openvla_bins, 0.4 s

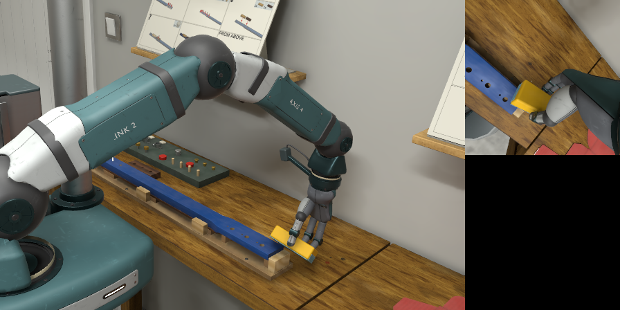R 135 186 1148, -50 85 -16, 46 42 78, 44, tips 14 19 124, 21 75 125, 4 80 125. Base. Camera 1547, 5 -92 -39

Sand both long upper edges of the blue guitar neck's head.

120 128 134 129 124 127 77 128 128 128 128 128 128 128 128 128 128 128 128
